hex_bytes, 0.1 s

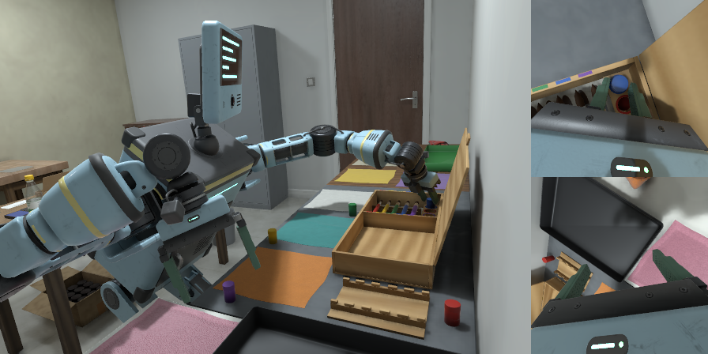R -101 294 525, 30 94 -15, -93 25 -27, 110. L 532 441 1206, 47 83 30, 53 0 -85, 33. Base. Camera 495, -2 25 97, 100 9 0

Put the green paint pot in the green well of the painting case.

8008008008008008000008337F2754800800800B21800800800
